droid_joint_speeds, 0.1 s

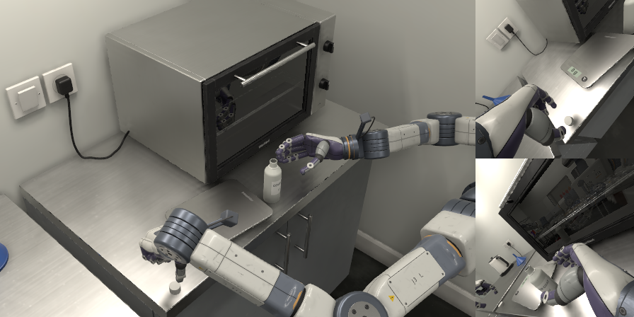R joints 65 5 -75 100 7 -42 138, 506 273 88, -1 98 -20, 100 2 6, 68, tips 15 5 125, 21 89 126, 4 89 125, -12 89 122, -28 90 109. L joints -22 86 50 67 98 -84 -36, 427 691 78, 0 -1 -100, -98 19 0, 26, tips 15 -18 124, 15 -75 126, 7 -43 74, -10 -40 66, -22 -39 60. Torso joints 534. Camera -187 1042 909, 60 -51 -62, -65 -76 0

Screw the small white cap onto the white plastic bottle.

[-0.03, -0.02, 0.00, -0.02, -0.03, 0.01, 0.00, 0.29, 0.000, 0.000, 0.000, 0.000, 0.000, 0.000, 0.000, 0.000, 0.000, 0.000, 0.000, 0.000, 0.000, 0.000, 0.000, 0.01, -0.04, -0.01, 0.06, -0.03, 0.02, 0.02, 0.73, 0.000, 0.000, 0.000, 0.000, 0.000, 0.000, 0.000, 0.000, 0.000, 0.000, 0.000, 0.000, 0.000, 0.000, 0.000, 0.001]
